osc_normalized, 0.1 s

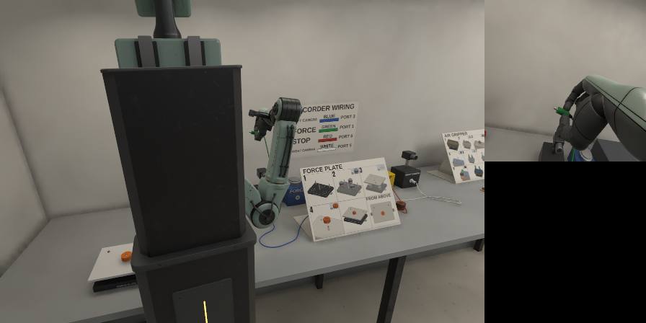R 320 -313 1234, 53 18 -83, 82 -33 46, 1, tips 23 40 128, 26 67 130, 8 54 76, -14 52 68. Base. Camera -604 28 1480, 90 -27 -34, -30 -95 -3

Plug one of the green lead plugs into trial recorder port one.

[0.006, -0.103, -0.072, 0.001, 0.036, -0.111, 1.00, 0.000, 0.000, 0.000, 0.000, 0.000, 0.000, 0.000, 0.000, 0.000, 0.000, 0.000, 0.000, 0.000, 0.000, 0.000]
